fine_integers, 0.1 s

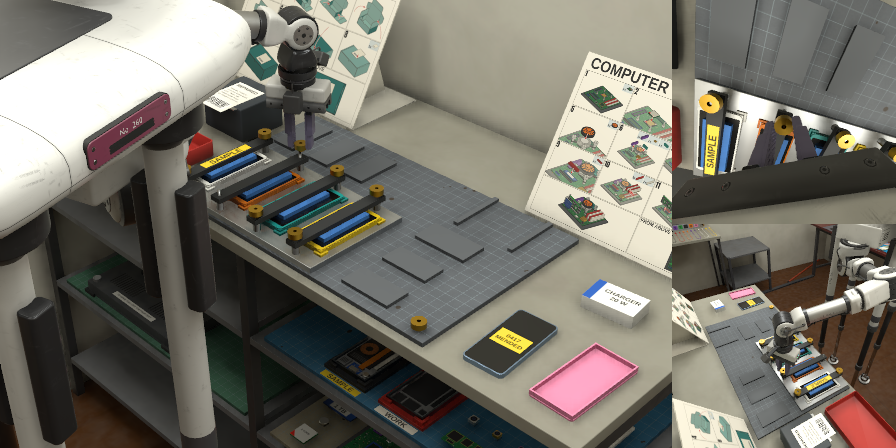R 782 82 933, 0 0 -100, 24 -97 1, 23. Base. Camera -774 -891 1929, 73 42 -54, 49 -87 -2
78231,8215,93346,31129,3852,56,2332,0,0,0

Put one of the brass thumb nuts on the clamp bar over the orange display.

78027,8283,93046,31181,4006,-20,1645,20,2,0
